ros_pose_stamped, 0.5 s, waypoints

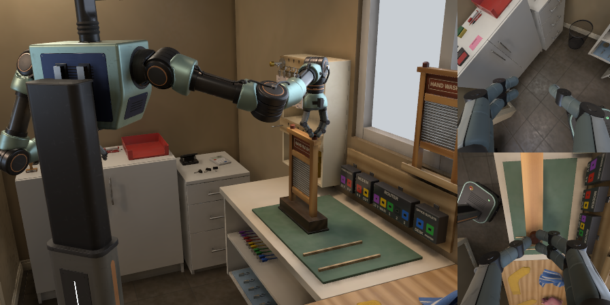R 436 -621 388, 1 0 -100, 64 -77 1, 5, tips 0 -12 144, 12 11 145, -12 9 145. L 418 307 243, 60 14 -79, -19 -93 -31, 49, tips 0 33 145, 12 -33 146, -12 -33 146. Base. Camera -1094 -870 803, 89 34 -30, 34 -94 -3
right_pose: {position: {x: 0.4363, y: -0.6210, z: 0.3879}, orientation: {x: 0.940, y: 0.341, z: 0.002, w: 0.002}}
right_gripper: {position: 0.0054}
right_thumb: {thumb_x: 0.0000, thumb_y: -0.0122, thumb_z: 0.1441}
right_index: {index_x: 0.0115, index_y: 0.0112, index_z: 0.1453}
right_middle: {middle_x: -0.0115, middle_y: 0.0093, middle_z: 0.1449}
left_pose: {position: {x: 0.4181, y: 0.3074, z: 0.2426}, orientation: {x: -0.936, y: 0.140, z: -0.300, w: 0.120}}
left_gripper: {position: 0.0489}
left_thumb: {thumb_x: 0.0000, thumb_y: 0.0333, thumb_z: 0.1450}
left_index: {index_x: 0.0115, index_y: -0.0325, index_z: 0.1462}
left_middle: {middle_x: -0.0115, middle_y: -0.0329, middle_z: 0.1464}
base: {forward: 0.0000, left: 0.0000, turn_left: 0.000}

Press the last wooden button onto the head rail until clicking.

right_pose: {position: {x: 0.4537, y: -0.5800, z: 0.4139}, orientation: {x: 0.918, y: 0.394, z: 0.009, w: 0.045}}
right_gripper: {position: 0.0140}
right_thumb: {thumb_x: 0.0000, thumb_y: -0.0197, thumb_z: 0.1446}
right_index: {index_x: 0.0115, index_y: 0.0186, index_z: 0.1458}
right_middle: {middle_x: -0.0115, middle_y: 0.0178, middle_z: 0.1455}
left_pose: {position: {x: 0.4192, y: 0.3055, z: 0.2425}, orientation: {x: -0.936, y: 0.140, z: -0.301, w: 0.120}}
left_thumb: {thumb_x: 0.0000, thumb_y: 0.0335, thumb_z: 0.1450}
left_index: {index_x: 0.0115, index_y: -0.0326, index_z: 0.1462}
left_middle: {middle_x: -0.0115, middle_y: -0.0327, middle_z: 0.1463}
